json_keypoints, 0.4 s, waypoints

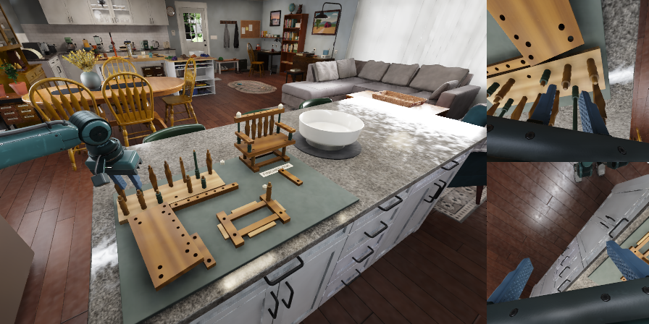R 337 -333 407, 0 0 -100, 0 100 0, 110. L 523 418 139, 27 5 -96, -17 98 0, 35. Base. Head 10 33. Camera 117 16 517, 83 15 -54, 17 -98 0
{"right": {"points": [337.0, -332.9, 527.4, 337.1, -397.7, 407.3, 337.1, -267.7, 407.6]}, "left": {"points": [489.7, 412.3, 254.8, 517.8, 445.0, 139.5, 527.3, 391.3, 139.5]}, "base": [0.0, 0.0, 0.000], "head": [0.174, 0.569]}

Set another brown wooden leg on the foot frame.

{"right": {"points": [337.2, -333.0, 527.0, 337.2, -397.8, 406.9, 337.2, -267.8, 407.2]}, "left": {"points": [477.7, 453.7, 236.4, 503.9, 485.8, 120.5, 513.3, 432.1, 120.6]}, "base": [0.1, -0.1, 0.000]}
